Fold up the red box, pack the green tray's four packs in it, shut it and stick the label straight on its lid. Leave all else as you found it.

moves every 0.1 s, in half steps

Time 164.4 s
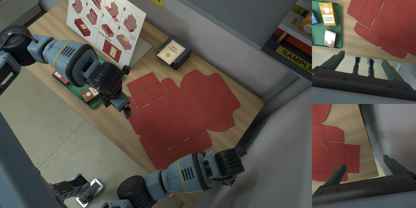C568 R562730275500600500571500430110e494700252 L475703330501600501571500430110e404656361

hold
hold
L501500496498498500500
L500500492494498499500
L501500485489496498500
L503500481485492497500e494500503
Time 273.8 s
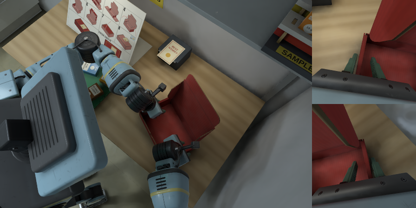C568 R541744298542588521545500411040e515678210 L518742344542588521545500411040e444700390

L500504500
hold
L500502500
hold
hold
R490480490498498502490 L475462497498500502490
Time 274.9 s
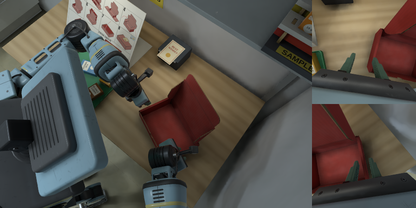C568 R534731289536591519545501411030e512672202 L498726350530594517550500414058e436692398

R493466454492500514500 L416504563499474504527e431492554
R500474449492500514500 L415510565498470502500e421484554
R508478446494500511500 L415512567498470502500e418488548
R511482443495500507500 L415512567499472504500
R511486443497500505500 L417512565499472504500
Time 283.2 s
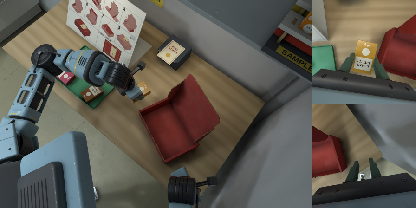C568 R539721263523597512545500411030e512668179 L494725352526595516553500415054e409695372

L573492423500522500500
L570494419e582492472
L567496416e583490466
L563498413e582494460
L560500409e579492454
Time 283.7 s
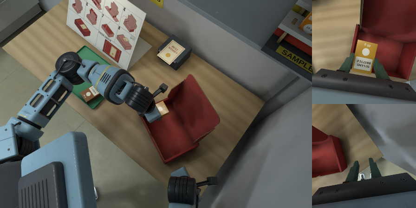C568 R539721263523597512545500411030e512668179 L513724329527595514546500411054e433694362

L558502408
L556504410
L552514419
L544528433
L531556459
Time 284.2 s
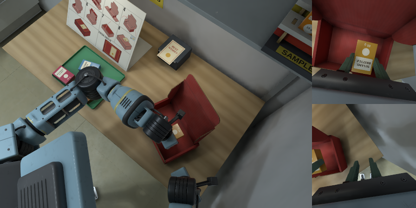C568 R539721262523597512545500411030e512668179 L526729308527595514546500411054e452694348

L518580488e509534492
L508580500
L502562502500502498513
L500534500
L500512500500500500500
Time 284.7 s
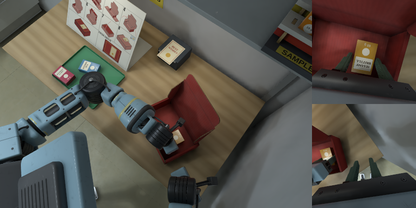C568 R539721263523597512545500411030e512668179 L528745307528595514546500411067e453702347

hold
hold
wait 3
L498498502
hold
L500498500
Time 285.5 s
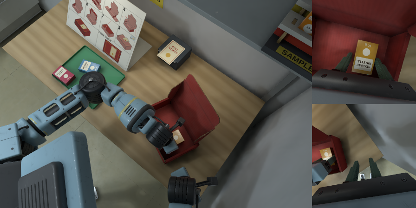C568 R539721263523597512545500411030e512668179 L528744308527595514546500411067e453702347

hold
hold
L496456499
L492414500
L482408512e490452510
L471434532
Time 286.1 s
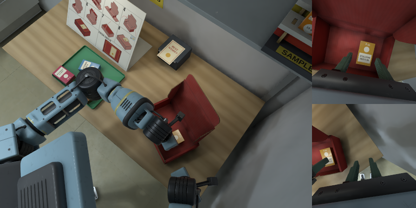C568 R539721262523596512545501411030e512668179 L525729309528595514546500411067e452695348

L458462559
L448484579
L444492588
L441494587e421500554
L436496581e420500548
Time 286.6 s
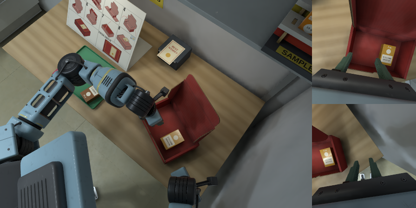C568 R539721263523597512545501411030e512668179 L512725329528595514546500411067e435694361

L433498574500500500512e416502542
L427500565500498500500
L421502556500496502500
L413506547500494502500
L408506540500492500500
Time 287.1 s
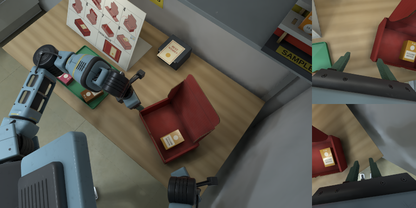C568 R539721263523597512545501411030e512668179 L489725347527595515549500413079e411695371

L403508535500492500500
L398512530498492502500
L397512528498492502500
L399510527500494502500
L399510527500494500500
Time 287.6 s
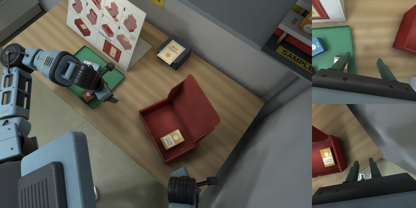C568 R539721263523597512545501411030e512668179 L464728354526595517554500416079e381696373

L399510527500492500500
L397512528500492502500
L405512524498494502500e392498456
L442506515
L481502506
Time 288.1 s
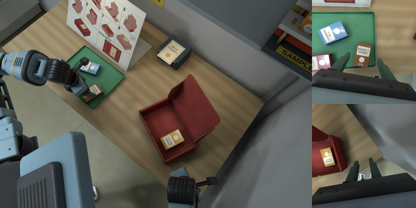C568 R539721262523596512545501411030e512668179 L440731361525595518559500419079e352695363

hold
L502500500
hold
hold
L500530500500498500490
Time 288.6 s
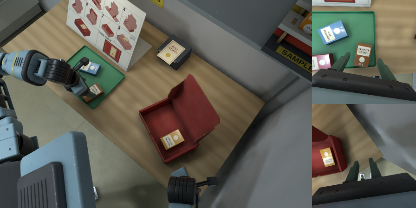C568 R539721263523597512545500411030e512668179 L440731361525595518559500419079e352695363

L502558498500496500500
L500562498
L500550500
L500530500
hold
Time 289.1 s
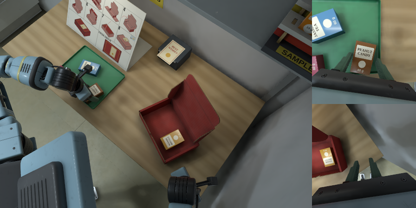C568 R539721263523597512545500411030e512668179 L440744360524595518560500420069e351694362

hold
L500498500500500500475
hold
L500500500
hold
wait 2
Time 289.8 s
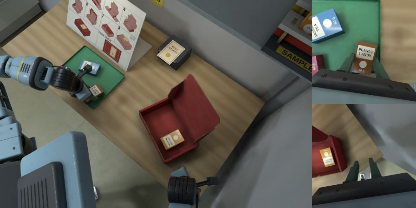C568 R539721263523597512545500411030e512668179 L440744360524595518560500420055e351694362

L506460499
L516424497
L541428492502502500500
L569454489502506500500
L591474485500508500500
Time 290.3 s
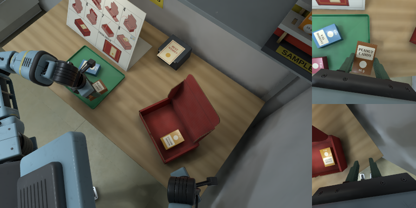C568 R539721262523596512545500411030e512668179 L446731359525595519559500419054e362694368

L601484483500508500500
L604488480500508500500
L606486480500508498500e617502514
L604486480500508498500e607498506
L604488480502510498500e609496495
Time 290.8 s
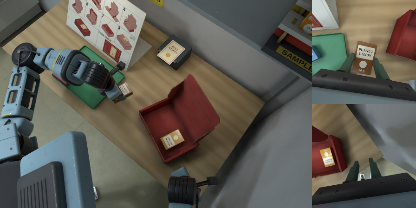C568 R539721263523596512545500411030e512668179 L476726353526595515552500415054e394696373

L602490479502510500500e602498491
L599490473500508500500e601494483
L592492460500506498500e594498478
L584494447e587494473
L575498433
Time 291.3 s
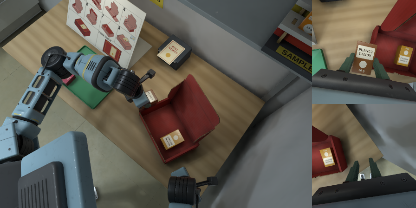C568 R539721263523597512545500411030e512668179 L502724344527595514546500411054e421695368

L567502424
L555516426
L545532438
L532558465500502500500
L520580490e509530494
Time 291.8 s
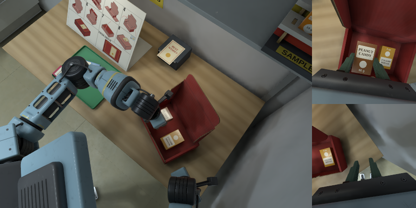C568 R539721262523597512545500411030e512668179 L516729327527595514546500411054e438697359

L508580500
L502562502500500498514
L500532500
hold
L500500500
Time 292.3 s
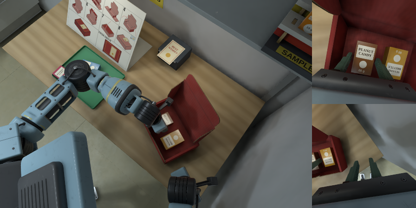C568 R539721263523597512545500411030e512668179 L518744327528595514546500411068e438703360

hold
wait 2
L496452499
L488408500
L474406515
L461432540e465468521
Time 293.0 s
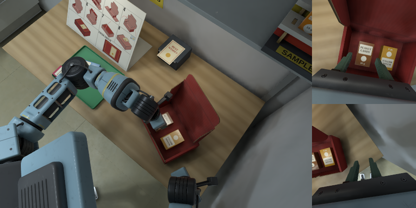C568 R539721262523597512545501411030e512668179 L515730328528595514546500411068e436697361

L447458565e437478534
L434480580500502502511e416490540
L422494582500510502500
L417500577500520500500
L412506572500528500500
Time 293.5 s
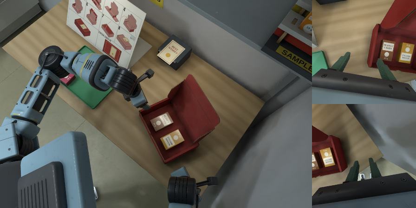C568 R539721263523597512545501411030e512668179 L496724348529595512539500408079e413695371

L409508566498530500500
L406510565498530502500
L407510567500530502500
L409510566500532500500
L407508567500532500500
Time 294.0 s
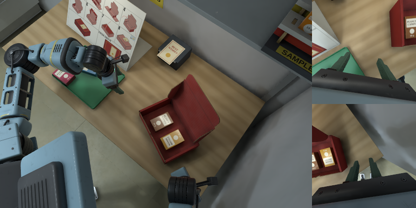C568 R539721263523597512545501411030e512668179 L471727366531595503511500401079e381696373

L407508567500530500500
L407510567500530500500
L409510566500532500500
L407510567498532502500e434498474
L407508567500532502500e446504476
